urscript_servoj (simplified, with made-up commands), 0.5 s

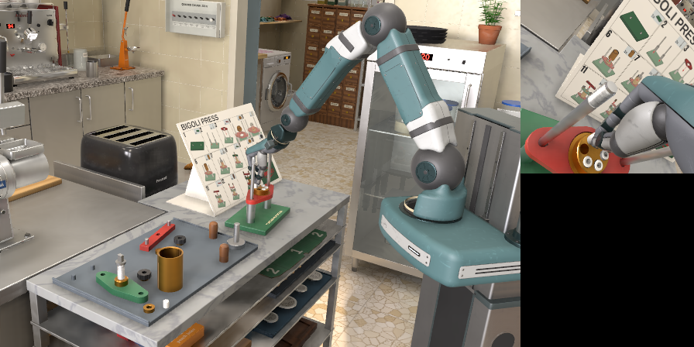R joints 59 26 118 -1 0, 348 -452 129, 0 -1 -100, 51 -86 1, 0, tips 15 40 125, 16 52 126, 6 43 74. Torso joints 708. Base. Camera 754 992 670, -26 -91 -33, -96 26 6
servoj([1.0312, 0.4519, 2.0587, -0.0209, 0.0004])
rq_move(255)
set_thumb([0.015, 0.040, 0.125])
set_index([0.016, 0.052, 0.126])
set_middle([0.006, 0.043, 0.074])
set_torso([0.708])
set_base([0.000, 0.000, 0.0000])

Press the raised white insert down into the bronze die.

servoj([1.0312, 0.5028, 2.0632, -0.0687, -0.0002])
rq_move(253)
set_thumb([0.016, 0.049, 0.122])
set_index([0.018, 0.042, 0.123])
set_middle([0.006, 0.043, 0.069])
set_base([0.000, 0.000, 0.0002])
